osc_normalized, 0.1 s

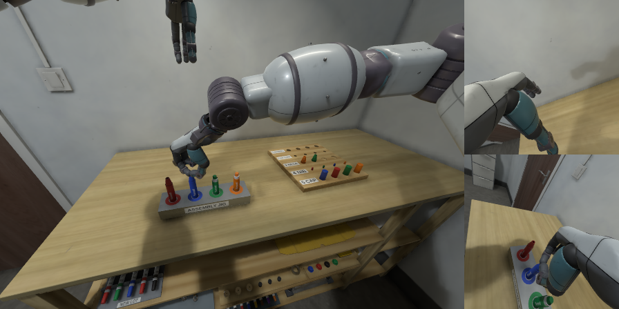R 644 -79 966, 0 1 -100, 81 58 0, 0, tips 24 48 131, 28 63 133, 9 53 87. L 817 -144 1277, 0 0 -100, -100 0 0, 119, tips 22 14 152, 30 -130 154, 6 -130 154. Base. Camera 255 -37 1263, 78 -36 -51, -41 -91 0

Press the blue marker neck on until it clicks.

[0.000, 0.000, 0.000, 0.000, 0.000, 0.000, 0.99, 0.000, 0.000, 0.000, 0.000, 0.000, 0.000, 0.000, 0.000, 0.000, 0.000, 0.000, 0.000, 0.000, 0.000, 0.000, -1.00, 0.000, 0.000, 0.000, 0.000, 0.000, 0.000, 0.000, 0.000, 0.000, 0.000, 0.000, 0.000]
